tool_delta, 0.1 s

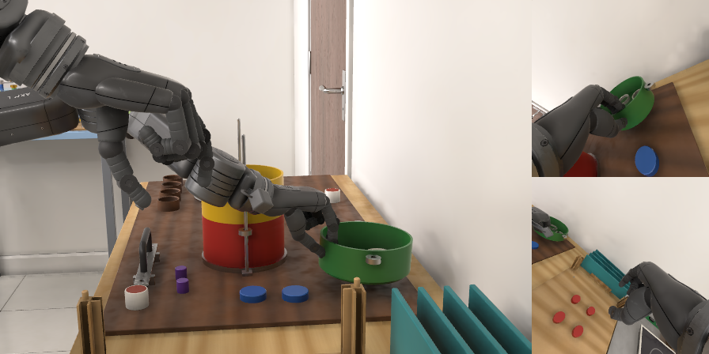R -90 155 615, 25 97 6, 93 -26 25, 28, tips 15 17 124, 15 77 126, 7 44 74, -10 40 66, -22 39 59. L 86 372 1036, 37 91 17, -83 41 -38, 0, tips 15 -41 123, 24 -53 125, 7 -54 125, -10 -40 63, -21 -39 57. Base. Camera 456, 0 24 97, 100 2 0

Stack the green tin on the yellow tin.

R500499500500500500501t500500500m500500500r500500500l500500500 L500479453500500500500t508457471i494521489m497523484r500500498l500500499 B500500500
